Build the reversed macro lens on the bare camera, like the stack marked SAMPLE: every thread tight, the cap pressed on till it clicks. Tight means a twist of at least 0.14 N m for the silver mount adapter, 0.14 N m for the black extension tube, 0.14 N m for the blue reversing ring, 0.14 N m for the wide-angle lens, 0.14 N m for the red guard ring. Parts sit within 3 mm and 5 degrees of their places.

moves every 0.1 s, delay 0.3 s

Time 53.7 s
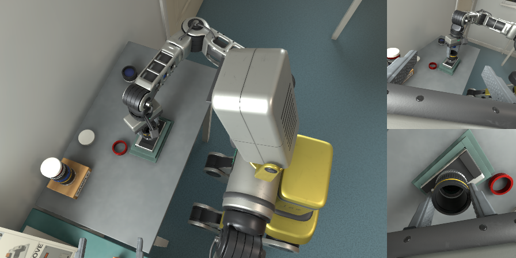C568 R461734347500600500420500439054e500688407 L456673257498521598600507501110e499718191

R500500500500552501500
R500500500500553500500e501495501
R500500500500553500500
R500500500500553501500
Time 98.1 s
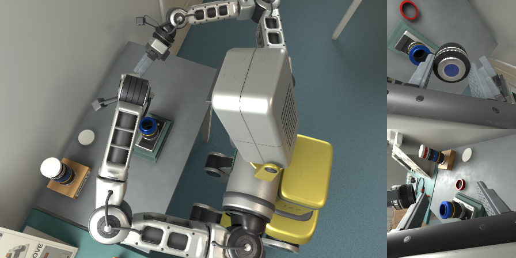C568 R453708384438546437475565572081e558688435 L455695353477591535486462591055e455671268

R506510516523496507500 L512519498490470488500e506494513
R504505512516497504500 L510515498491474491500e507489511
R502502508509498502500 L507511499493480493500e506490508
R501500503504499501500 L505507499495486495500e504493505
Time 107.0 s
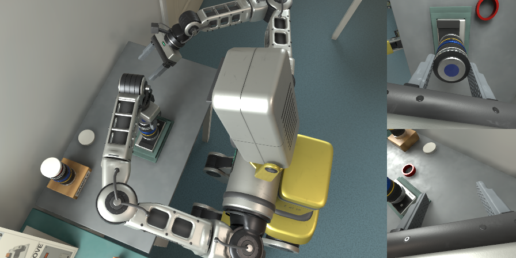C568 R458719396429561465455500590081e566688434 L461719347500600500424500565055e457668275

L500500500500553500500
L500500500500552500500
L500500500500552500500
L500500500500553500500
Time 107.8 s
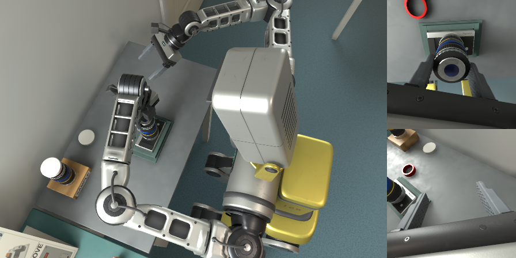C568 R458719396429561465455500590081e566688434 L461719347500600500560499580055e456673275

L500501500500553501500
L500501500500553501500
L500501501500553500500
L500501501500552500500
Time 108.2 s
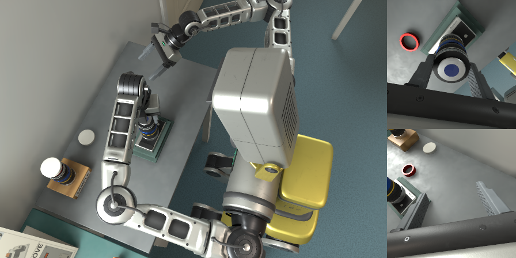C568 R458719396429561465455500590081e566688434 L461719347501600500600499502055e456675276

L500501501501552501500
L500501500501553500500
L500501501500553500500
L500501501500552500500
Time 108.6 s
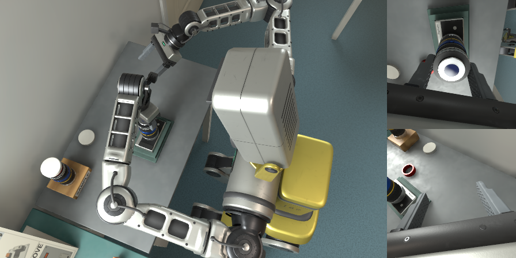C568 R458719396429561465455500590081e566688434 L461719347500600499571499429055e456677276

L500501500501535500500
L500501500501513500500
hold
hold
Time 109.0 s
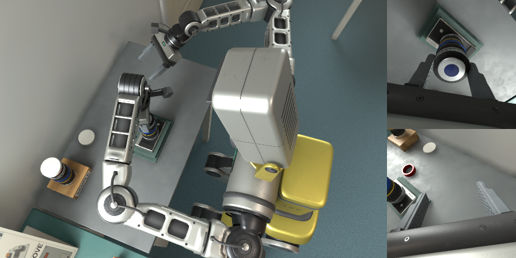C568 R458719396429561465455500590081e566688434 L461719347500600499508499400055e456678277

L500501500501500500514
L500501500501500500510
L500500500
hold
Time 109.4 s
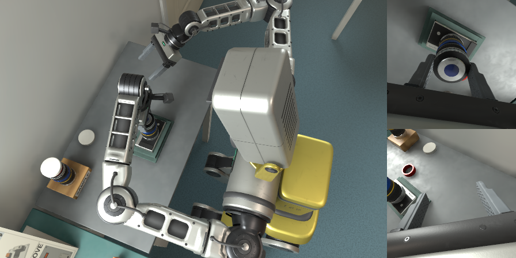C568 R458719396429561465455500590081e566688434 L461719347500600500486500401055e456678277

L500499500500492500500
L500500500500472500500
L500500500500456500500
L500500500500451500500
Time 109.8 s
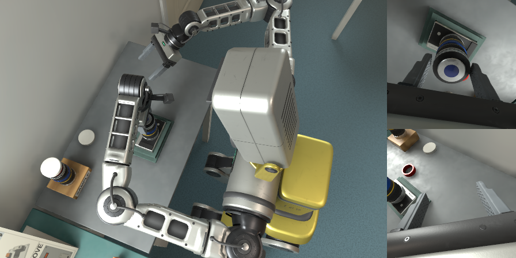C568 R458719396429561465455500590081e566688434 L461719347500600500486500401065e456679276

L500500500500450500500
L500500500500450500500
L500500500500450500500
L500500500500450500500
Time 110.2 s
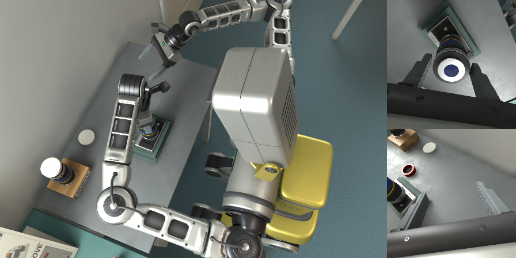C568 R458719396429561465455500590081e566688434 L461719347500600500541500409065e456678276

L500500500500450500500
L500500500500450500500
L500500500500450500500
L500500500500450500500
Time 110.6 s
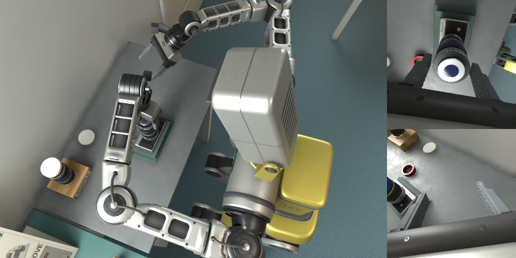C568 R457719396429561465455500590081e566688434 L461719347500600500593500463065e456676276

L500500500501450500500
L500500500501450500500
L500500500500450500500
L500500500500450500500
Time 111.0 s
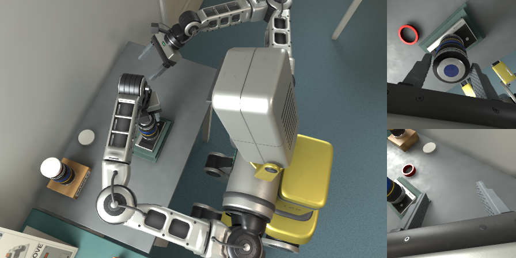C568 R457719396429561465455500590081e566688434 L461719347500600500593500538065e456675276

L500500500500450500500
L500500500500450500500
L500500500500450500500
L500500500500450500500
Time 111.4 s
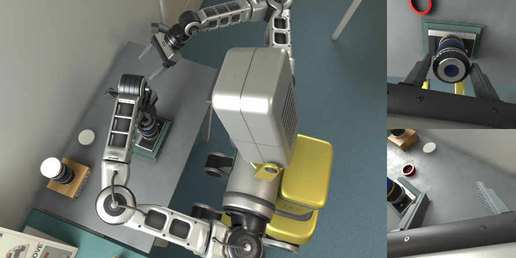C568 R458719396429561465455500590081e566688434 L461719347500600500540500591065e456673275

L500500500500450499500
L500500500500450499500
L500500500500458500500
L500500500500478500500
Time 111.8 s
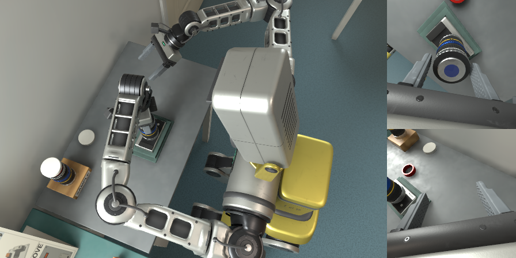C568 R458719396429561465455500590081e566688434 L461719347499600500475500597065e457670275

L500500500500494500500
hold
L500500500500500500493
hold
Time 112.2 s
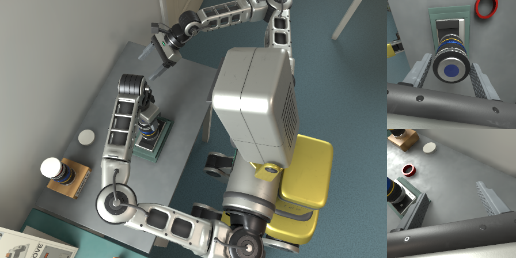C568 R458719396429561465455500590081e566688434 L461719347500600500420500560065e457668275

hold
L500500500500501500493
hold
L500500500500500500500
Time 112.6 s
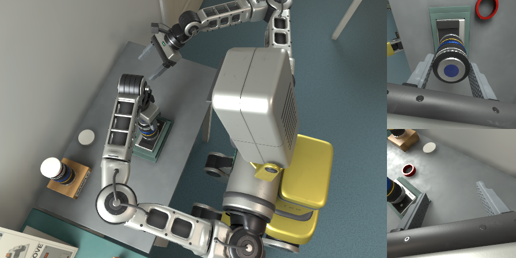C568 R457719396429561465455500590081e566688434 L461719347500600500420500559058e457668275

L500500500500508500500
L500500500500530500493
L500500500500548500504
L500500500500553500500
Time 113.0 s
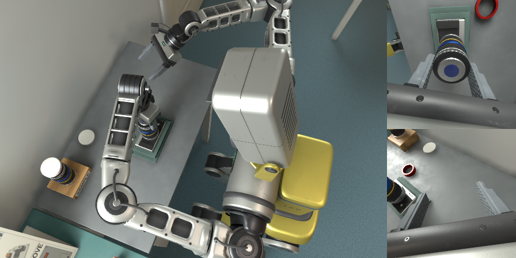C568 R458719396429561465455500590081e566688434 L461719347500600500420500560055e457668275

L500500500500554500500
L500500500500555500500
L500500500500555500500
L500500500500554501500
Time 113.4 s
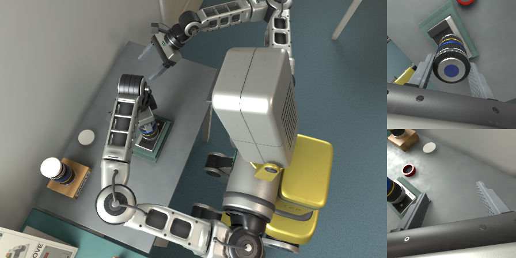C568 R457719396429561465455500590081e566688434 L461719347500600500469500595055e457671275

L500500500500554501500
L500500500500555500500
L500500500500555500500
L500500500500555500500
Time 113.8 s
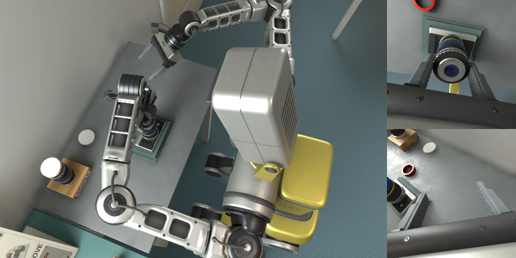C568 R458719396429561465455500590081e566688434 L461719347500600500549500587055e456673275

L500500500500554500500
L500500500500554500500
L500500500500555500500
L500500500500555500500
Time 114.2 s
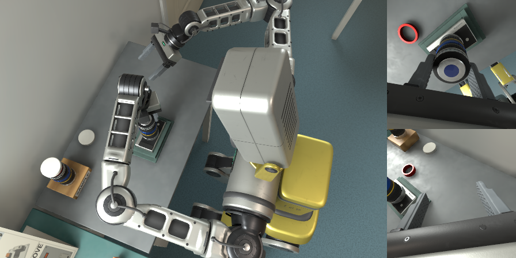C568 R457719396429561465455500590081e566688434 L461719347500600500598500521055e456675276

L500500500500554500500
L500500500500554500500
L500500500501551500500
L500500500501543500500
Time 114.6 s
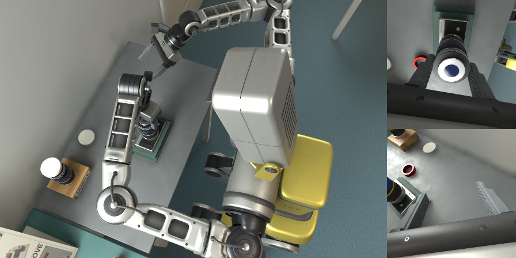C568 R457719396429561465455500590081e566688434 L461719347500600500582500442055e456677276

L500500500500534500500
L500500501500527500500
L500501500500520500500
L500500500500512500500
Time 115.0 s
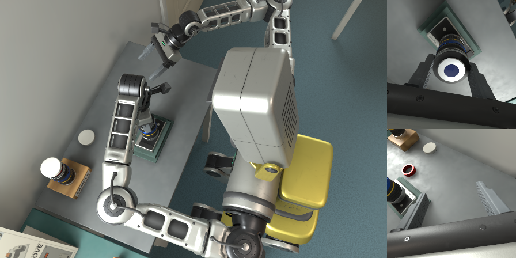C568 R458719396429561465455500590081e566688434 L461719347500600500521500402055e456678276

hold
hold
L500500500500502500530
hold
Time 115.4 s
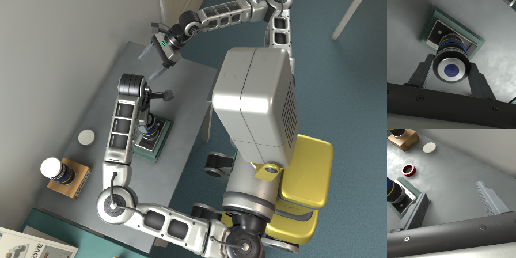C568 R458719396429561465455500590081e566688434 L461719347500600500495500400056e456679276

hold
hold
R498497496500500498496 L500496500501498500500
R494491487501501494500 L499487499505490501500
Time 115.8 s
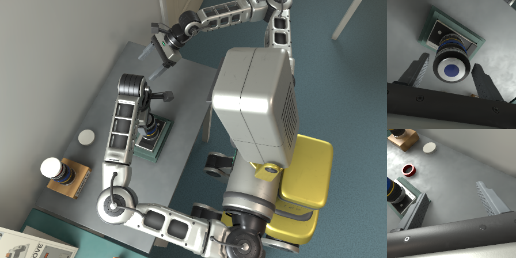C568 R458719396429561465455500590081e566688434 L461719347500600500494500400073e456679276

R489484475502503490500 L495476495509481502500
R484480463503504485500 L490469487512473502500
R481481455503505482500 L485467480515467501500
R479486451504506482500e427475482 L481471473517466499500
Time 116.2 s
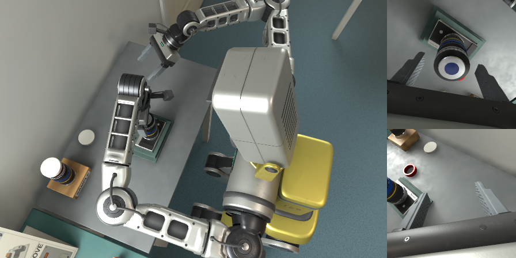C568 R457718395430563465456501590077e563688435 L461718347500600502496502400085e455678275

R478495449504507482500e429473473 L480476469518467497500
R478506449505507482500 L478480467518467495500
R479517451505506482500 L477483466519468493500
R481527454505507483500 L477486466520469492500
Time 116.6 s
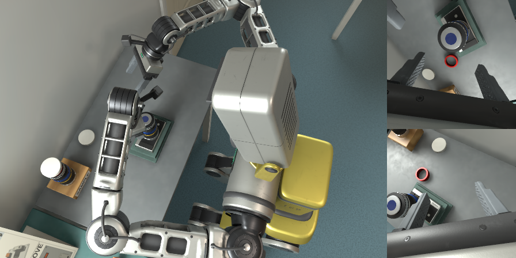C568 R449709375447581474464507593077e535680431 L455703339491597523544524413085e453674258

R484535458505507483500 L477487465520469490500
R486542463506507483500 L477489464520471488500
R488544469506506484500 L477491464521472486500
R492541476506506487500 L477492463522473485500
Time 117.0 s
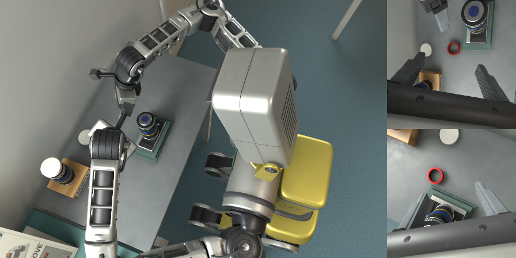C568 R439716354469594485476508597077e507673412 L445695323483588545581538455085e455678234

R495535483505505490500 L478493465521476485500
R496525489504503493500 L480494469519480486500e527509465
R497516494502502496500 L484496475516484488500e524505473
R499507497 L489498482512489491500
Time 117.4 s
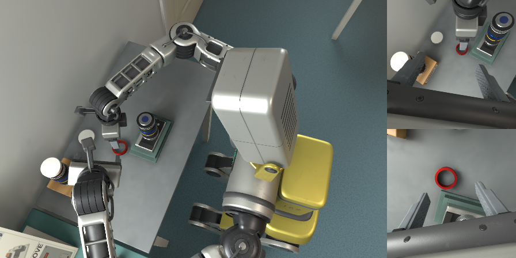C568 R434735340492600496488503599077e491679391 L435691307476574562596526506085e464686212

R500501499500500500500 L493499490507494494500
R500499500 L497499496
hold
L500500500500500500500
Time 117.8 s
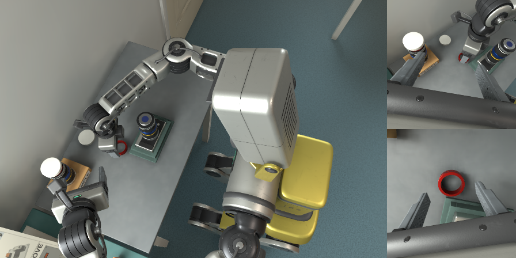C568 R433742336500600500491500600077e488683384 L428689296471562573594503534085e475689200

hold
R500503500
R500511500
R500518500
R500521500
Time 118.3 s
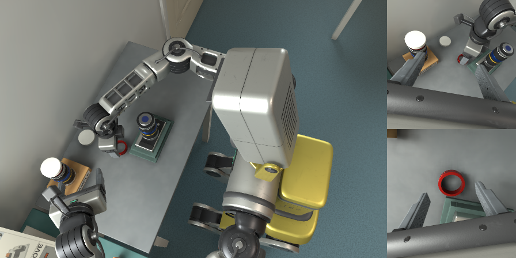C568 R433742336500600500491500600077e488683384 L427689295471561574593500536085e475689199

R500520500
R500514500
R500508500
hold
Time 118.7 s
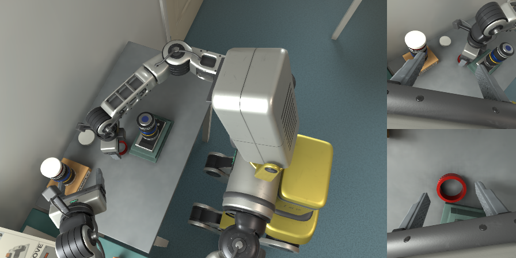C568 R433749336500600500491500600077e487686384 L427689295471561574593500536085e475689199

hold
R500500500500500500460
R500500500500500500460
R500500500500500500460
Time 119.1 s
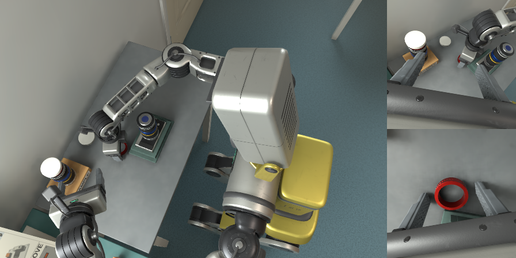C568 R433753336500600500491500600077e487688383 L427689295471561574593500536085e475689199

R500500500500500500490
R500500500500500500490
R500500500500500500490
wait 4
R500490500500491500500
R501479500500480500500
R501469501500470500500
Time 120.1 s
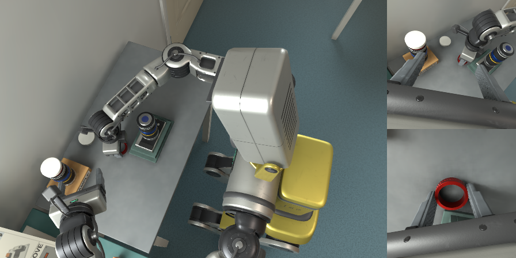C568 R433753336500600500491500600050e487688383 L427689295471561574593500536085e475689199

R501463501500463500500
R502460501500461499500
R503460502500460499500
R504460502500460500500
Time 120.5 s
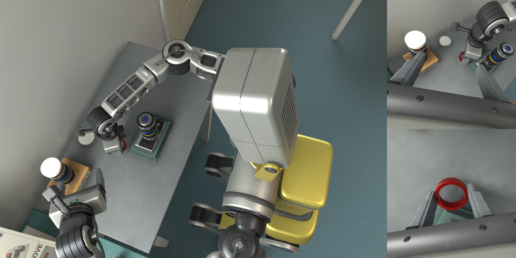C568 R434745337500600500464500593050e488684384 L427689295471561574593500536085e475689199

R506461503500460500500
R508461505500460500500
R510462506500460500500
R515465508500460500500
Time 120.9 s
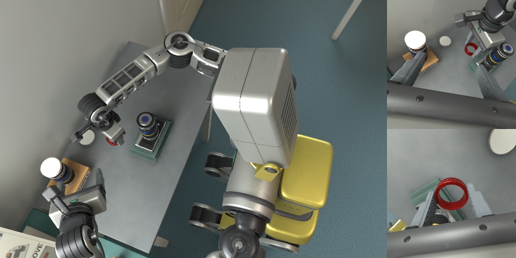C568 R435727337500600500417500556050e489676385 L427689295471561574593500536085e475689199

R520469511500460500500
R525477514500460500500e514488521
R529486516501460499500e519485525
R529495516501465499500e518492525
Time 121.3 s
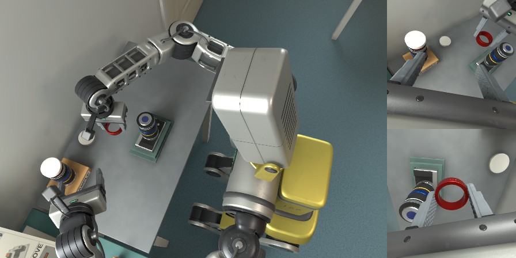C568 R440711340500600500400500498050e492669388 L427689295471561574593500536085e475689199

R525501514500471499500e515501523
R518504511500479499500
R512503507500486500500
R506502503500493500500
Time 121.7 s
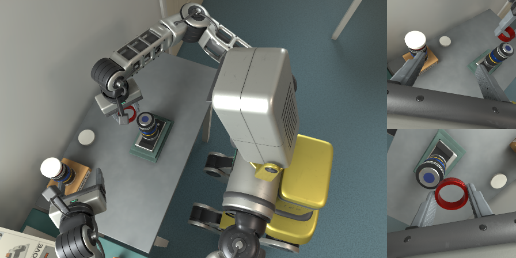C568 R452704347499600500418500443050e499664399 L427689295471561574593500536085e475689199

hold
R500500500
hold
hold
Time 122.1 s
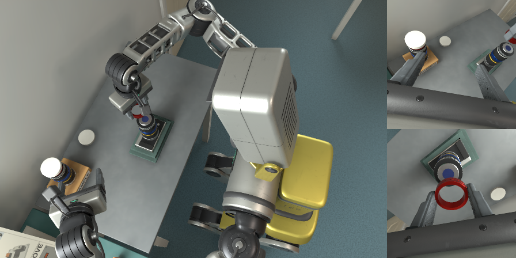C568 R457705350500600500433500425050e502666404 L427689295471561574593500536085e475689199

R503502497
R507506494
R509510493
R508512494
R505513496
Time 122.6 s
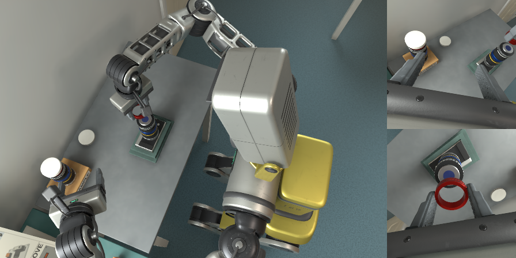C568 R458705349500600500433500425050e502666404 L427689295471561574593500536085e475689199

R502513498
R501511499
R500507500
R500505500
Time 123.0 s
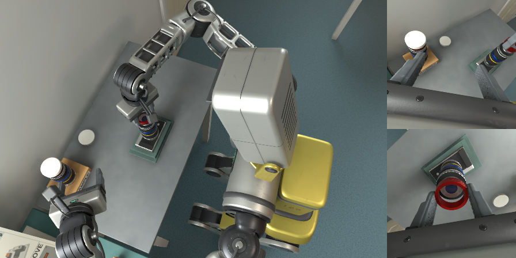C568 R461710347500600500433500425050e502668405 L427689295471561574593500536085e475689199

R500505500
R500503500500506500500
R500502500500515500500
R500502500500530500500
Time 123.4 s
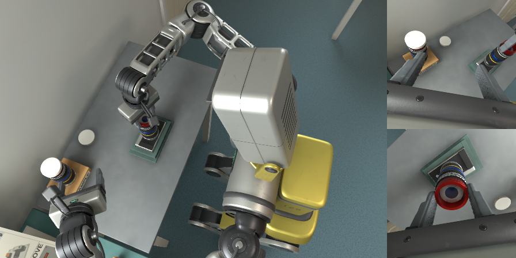C568 R461714347500600500433500425050e502670406 L427689295471561574593500536085e475689199

R500502500500544500500
R500502500500550500500e503492500
R500502500500551500500
R500502500500551500500
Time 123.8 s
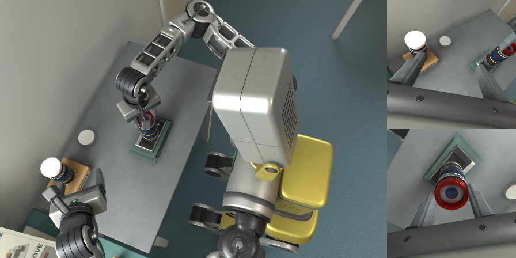C568 R461714347500600500417500444050e502669406 L427689295471561574593500536085e475689199

R500502500500551500500
R500502500500551500500
R500502500500551500500e503490499
R500502500500551500500
